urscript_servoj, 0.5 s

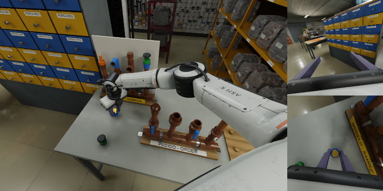R joints 77 9 -103 53 -97 59 25, 613 -60 32, 20 8 -98, 40 -92 0, 38. L joints -38 21 40 134 -141 29 1, 416 485 243, 96 20 -21, 21 -98 0, 128. Torso joints 395. Base. Head -24 45. Camera 144 -33 606, 65 -29 -71, -41 -91 0
servoj([1.3457, 0.1570, -1.7977, 0.9285, -1.6964, 1.0319, 0.4298]) # right
rq_move(178) # right
servoj([-0.6648, 0.3611, 0.6951, 2.3312, -2.4635, 0.5108, 0.0130]) # left
rq_move(0) # left
set_torso([0.395])
set_base([0.000, 0.000, 0.0000])
set_head([-0.4173, 0.7863])

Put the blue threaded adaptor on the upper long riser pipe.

servoj([1.3726, 0.1716, -1.7901, 0.9613, -1.6891, 1.0574, 0.4409]) # right
rq_move(197) # right
set_base([0.000, 0.000, -0.0003])
set_head([-0.4150, 0.7848])
